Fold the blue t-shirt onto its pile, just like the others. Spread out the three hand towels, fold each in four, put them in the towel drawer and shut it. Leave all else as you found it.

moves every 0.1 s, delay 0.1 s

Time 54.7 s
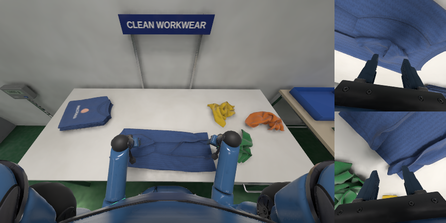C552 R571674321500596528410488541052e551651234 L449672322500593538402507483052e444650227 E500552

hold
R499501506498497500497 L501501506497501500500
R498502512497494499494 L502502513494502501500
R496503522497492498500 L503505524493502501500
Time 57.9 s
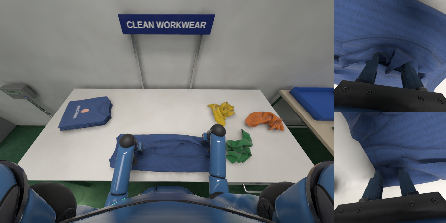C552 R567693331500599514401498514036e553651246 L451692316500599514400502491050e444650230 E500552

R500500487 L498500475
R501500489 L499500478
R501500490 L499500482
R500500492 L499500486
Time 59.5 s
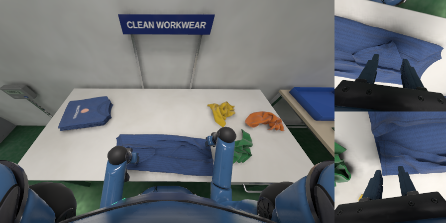C552 R567675321500598520400500501036e552651238 L450674299500598520400500501050e442646213 E500552

R500505497496488499505 L501505502496504500503
R500509495495487498500 L501509503495505501500
R500512494495487498507 L502513504494506501500
R501515493494487499500 L502515505494506501500
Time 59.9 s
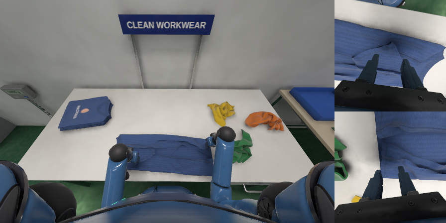C552 R567678320499599515401501487036e552651239 L450677300500599515400499506050e442647217 E500552

R501517492494487499503 L502516505495505500500
R501517492495486499500 L502516505495505500500
R500517493495486499500 L502517504495506501500
R500516494495487498500 L501515503495506501500
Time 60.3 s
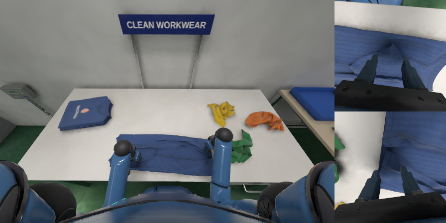C552 R567685317498600507406501466046e552651239 L451684302501600507401500515053e443649222 E500552

R501514496495488498500 L500513502495505500500
R501512498497493499500 L500512501
R500511500499498500503 L500512500
R499509499 L500509499500500500500
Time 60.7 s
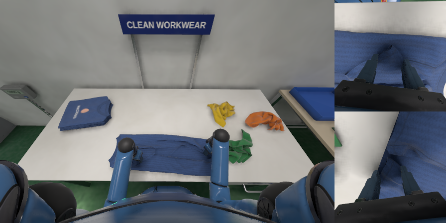C552 R567692315500600500413500451046e552651239 L451690303500600500402500522053e443649225 E500552

R499506499 L500506499
R500503500 L500503500
R500501501501500500497
hold
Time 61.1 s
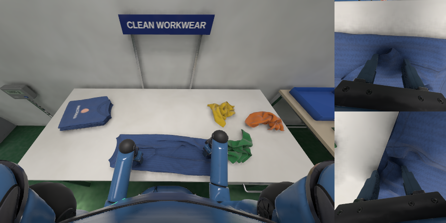C552 R567695315500600499413500451049e552651238 L451693303500600500402500522053e443649225 E500552

hold
R500500500500500500509
hold
hold
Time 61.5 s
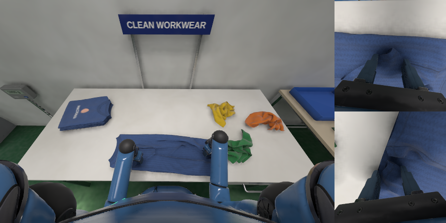C552 R567695315500600500413500451046e552651238 L451693303500600500402500522053e443649225 E500552

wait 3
R500500500500500500496 L500500500500500500496
hold
R500500500500500500496 L501500501
hold
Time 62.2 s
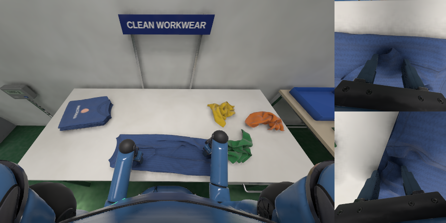C552 R567695315500600500413500451048e552651238 L451693303500600500402500522053e443649225 E500552

R500500500500500500497 L500500500
L499500500500500500497
hold
R500500500500500500490
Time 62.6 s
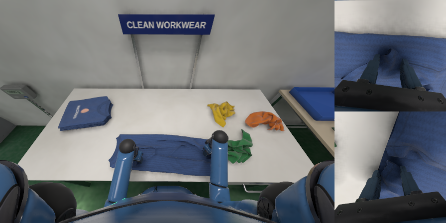C552 R567695315500600500413500451043e552651238 L451693303500600500402500522046e443649225 E500552

hold
R500500500499500500510
hold
R500500500500500500500 L501500500500500500503
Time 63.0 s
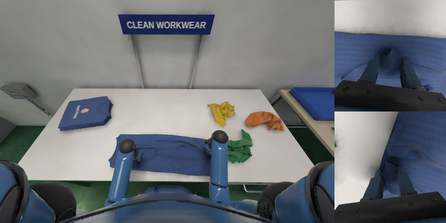C552 R567695315500600500413500451033e552651238 L451693303500600500402500522046e443649225 E500552

hold
hold
hold
L499499500500500500497
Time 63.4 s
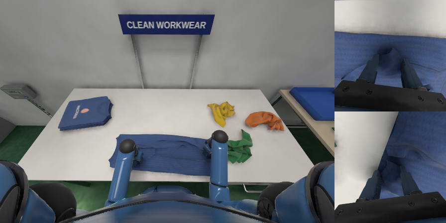C552 R567695315500600500413500451043e552651238 L451693303500600500402500522049e443649225 E500552

hold
L500500500
hold
hold
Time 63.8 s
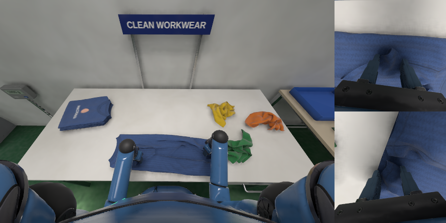C552 R567695315500600500413500451043e552651238 L451693303500600500402500522046e443649225 E500552

hold
hold
L500500500500500500503
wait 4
L500500500500500500497
hold
hold
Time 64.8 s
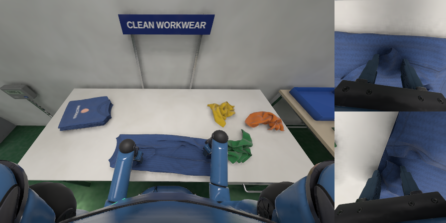C552 R567695315500600500413500451043e552651238 L451693303500600500402500522049e443649225 E500552

L500499500500500500509
hold
hold
hold
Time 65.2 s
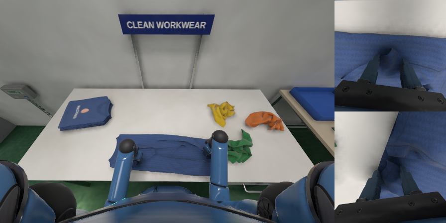C552 R567695315500600500413500451043e552651238 L451693303500600500402500522046e443649225 E500552

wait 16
R500500500500500500495 L500500500500500500495
hold
hold
hold
hold
L500500500500500500497
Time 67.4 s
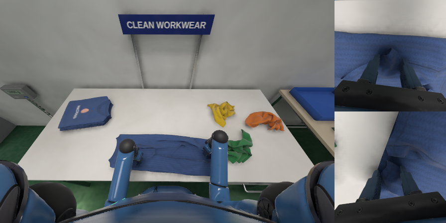C552 R567695315500600500413500451043e552651238 L451693303500600500402500522045e443649225 E500552

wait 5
L500500500500500500503
hold
hold
hold
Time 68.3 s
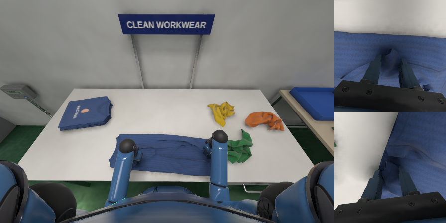C552 R567695315500600500413500451039e552651238 L451693303500600500402500522040e443649225 E500552

L500500500500500500497
hold
hold
L500499500500500500509
hold
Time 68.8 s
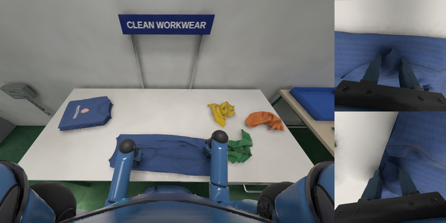C552 R567695315500600500413500451039e552651238 L451693303500600500402500522040e443649225 E500552

hold
hold
hold
hold
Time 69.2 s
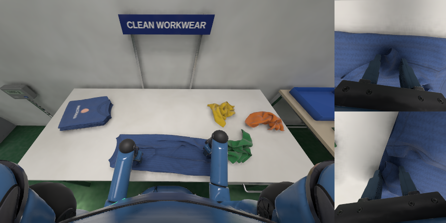C552 R567695315500600500413500451039e552651238 L451693303500600500402500522042e443649225 E500552

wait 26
R500500500500500500495 L501500500500500500495
R499500501
L500500501
hold
hold
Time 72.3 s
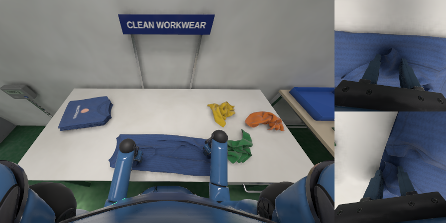C552 R567695316500600500413500451034e552651239 L451693304500600500402500522038e443649225 E500552

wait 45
R500500500500500500495 L500500500500500500494
hold
hold
hold
hold
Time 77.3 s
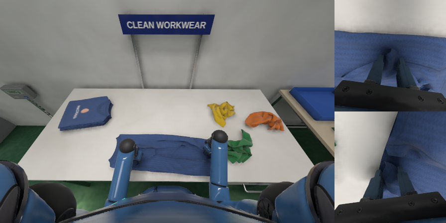C552 R567695316500600500413500451029e552651239 L451693304500600500402500521031e443649225 E500552

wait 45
R500500500500500500495 L500500500500500500494
R500500501 L500500501
hold
hold
hold
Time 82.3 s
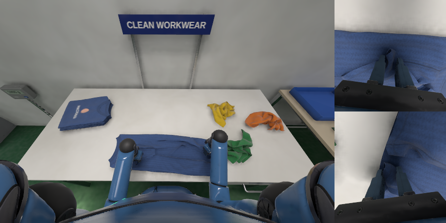C552 R567695316500600500413500451024e552651239 L451693304500600500402500521025e443649226 E500552

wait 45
R499500500500500500495 L500500500500500500494
hold
hold
hold
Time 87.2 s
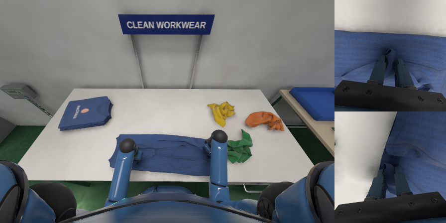C552 R567695316500600500413500451020e552651239 L451693304500600500402500521025e443649226 E500552

R500500500500500500497
hold
hold
hold
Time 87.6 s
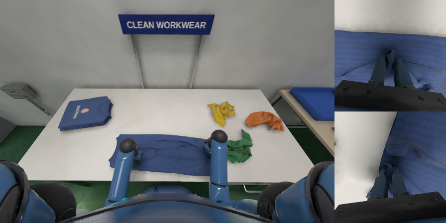C552 R567695316500600500413500451016e552651239 L451693304500600500402500521023e443649226 E500552

hold
hold
R500500500500500500497 L500500500500500500494
L500500501
hold
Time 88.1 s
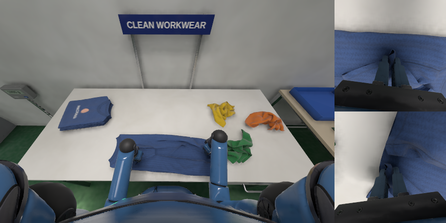C552 R567695316500600500413500451016e552651239 L451693304500600500402500521013e443649226 E500552

hold
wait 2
R500500501500500500494 L501499500500500500494
R500500501500500500494 L501499500500500500494
L500500501500500500494
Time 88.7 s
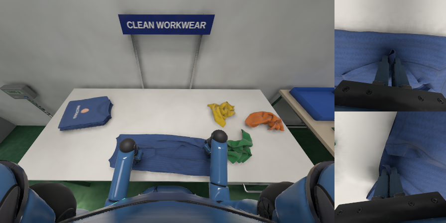C552 R567695316500600500413500451007e552651239 L452693304500600500402500521013e443649226 E500552

hold
hold
L500500500500500500495
hold
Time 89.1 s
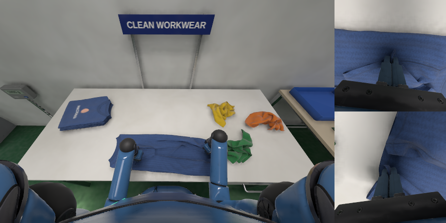C552 R567695316500600500413500451007e552651239 L452693304500600500402500521005e443649226 E500552

hold
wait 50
R499497502501500500500 L500497501501500500500
R499494503502500500500 L500493503502500500500
R500491505503500500500 L500489505503500500500
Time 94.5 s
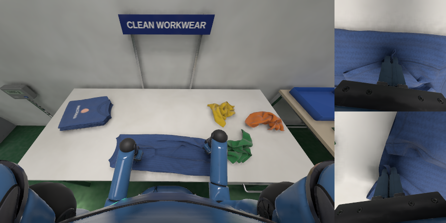C552 R567694316500600501413500451007e552651239 L452693305500600501402500522003e443649226 E500552

R501489506503500500500 L500486507503500500500
R500488507503500500500 L499484507503500500500
R500488507503500500500 L499485507503500500500
R500490505503500500500 L500488506502500500500
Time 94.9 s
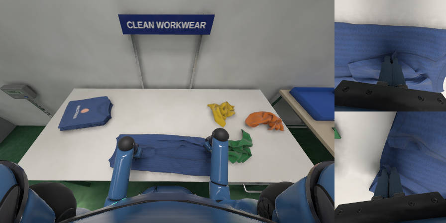C552 R567690319500600505413502451007e552651240 L451687307500600505402499522003e443650228 E500552

R500493504503500500500 L500492505502500500500
L500496502502500500500
hold
hold
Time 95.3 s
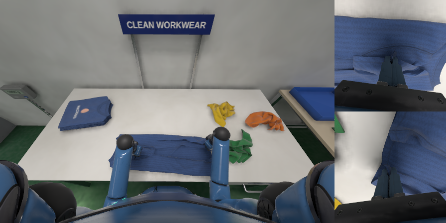C552 R567687321500600509413504451007e553651240 L451683309500600508402498522003e444650229 E500552

hold
R500499502 L500497505502500500500
R501498505501500500500 L500494511504500500500
R501497508 L500491518504500500500
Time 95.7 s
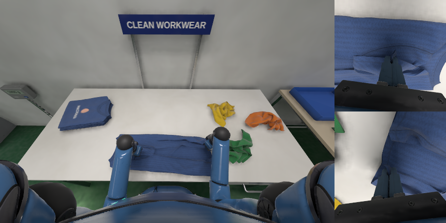C552 R567687321500600509413504451007e553651241 L451683310500600510402498522003e444650229 E500552

R501496510501500500500 L499488524504500500500
R501495513 L499484530505500500500
R501494515501500500500 L500482533505500500500
R502493516 L500480536505500500500
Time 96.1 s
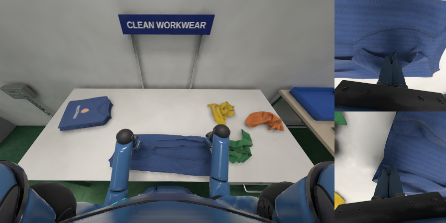C552 R567685325500599510413505452007e553651245 L451678320500599516402497521003e445651237 E500552

R502493516501500500500 L499479537505500500500
R502493516 L499480536505500500500
R501494515501500500500 L500481535505500500500
R501495513 L500483531505500500500
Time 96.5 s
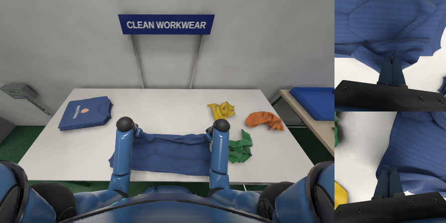C552 R568682333500599511413505452007e555650252 L451669336501597524402495521003e446650252 E500552

R501495511502500500500 L500486526505500500500
R501496508 L500489519505500500500
R501497505 L500493512504500500500
R500499502 L499496505
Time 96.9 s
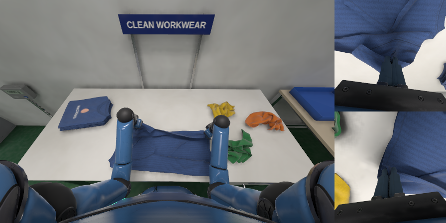C552 R568680338500599513413506452007e555650256 L451663348501595530402494521003e446649262 E500552

L500499501501499500500
hold
L500500500
hold
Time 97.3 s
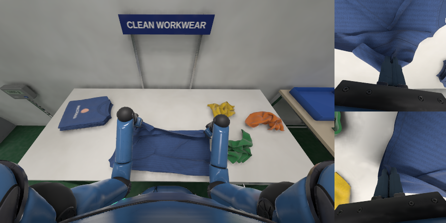C552 R568680338500599513413506452007e555650257 L451662350500595532402494520003e446649263 E500552

hold
R500499500
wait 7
R501500503 L500500505
R501501507499500500500 L500500512499500500500
R501502512498500500500 L499501521
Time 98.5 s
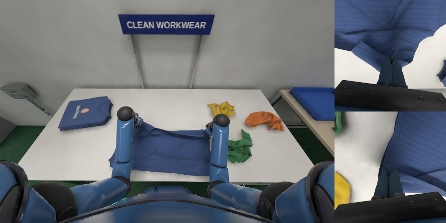C552 R569680339500599513413506452007e556650257 L451662351500595532402494520003e446648264 E500552

R502502517497500500500 L499502528499500500500
R502503520497500500500 L499503533
R502503521498500500500 L499503535499500501500
R502503519498500500500 L499503534
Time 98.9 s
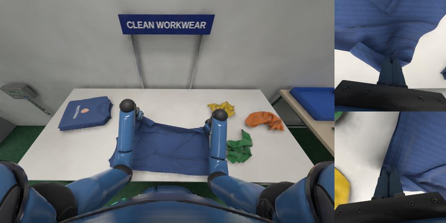C552 R569681347500600509413504452007e557648265 L451663364500595530402494520003e447645274 E500552

R502504518498500500500 L499504532499500500500
R502504517 L499507529
R501505516499500499500 L499510528500500500500
R501507516498500499500 L498514528499500500500
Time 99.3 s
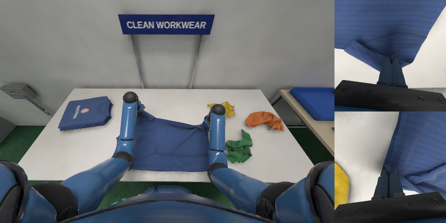C552 R570683355500600506413503451007e558645274 L451666378500596528402494521004e447640286 E500552

R501508517498500500500 L498517528
R501508517 L499520528499500500500
R501508516499500500500 L499521526
R501508514498500500500 L499519523500500500500
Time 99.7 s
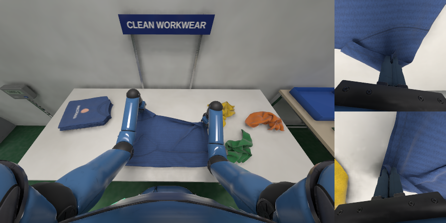C552 R571687362500600503413502451007e559642281 L450675391500597526402495521003e447634296 E500552

R501507511 L499517520500500500500
R501504508499500500500 L499513514499500500500
R501503504498500500500 L499508508
R500501502 L500503503
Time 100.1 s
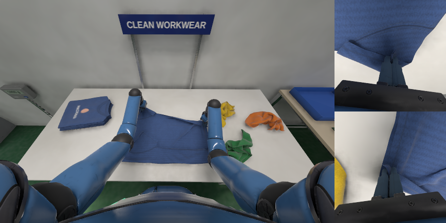C552 R571690366500600501413500451007e559638287 L450681398500597524402495521003e447627304 E500552

L500500500500500500500
hold
hold
hold
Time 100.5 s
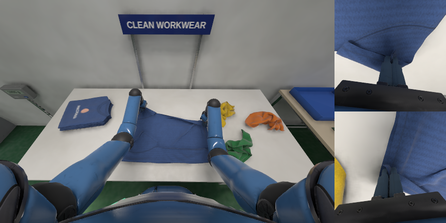C552 R571690367500600500413500451007e560638289 L450682399500597524402495521003e447626305 E500552

L500500500
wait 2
R500498500501500500500 L500496497
R500496500502500500500 L500491493501500500500
R500493500503500500500 L500484487502500500500
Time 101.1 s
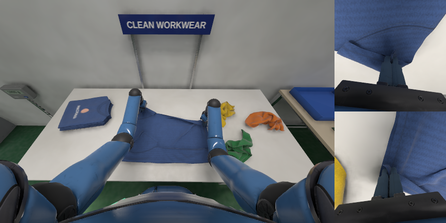C552 R571690367500600501413500451007e560638288 L450681398500597524402495521003e447627304 E500552

R500491499503500500500 L501477480
R500489499503500500500 L501473474501500500500
R500488499503500500500 L501473471502500500500
R499490498503500500500 L500477470
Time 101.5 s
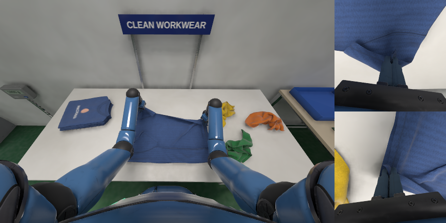C552 R571686367500600505413502451007e559639286 L450671389500596527402494521003e447633296 E500552

R499494498502500500500 L500483470501500500500
R499497498502500500500 L501491471
R499498497503500500500 L501498473
R499500495503500500500 L500503473
